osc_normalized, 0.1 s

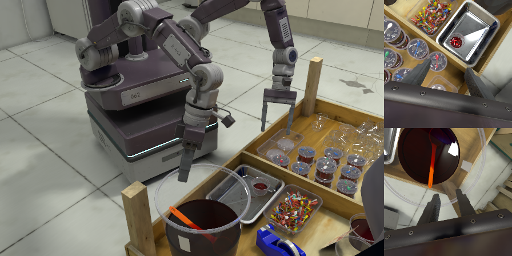R 534 -163 302, 5 -33 -94, 82 -53 23, 36. L 426 291 203, 29 -34 -89, -77 -64 0, 77. Camera 1148 -514 903, -71 44 -55, 55 84 -3

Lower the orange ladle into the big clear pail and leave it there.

done
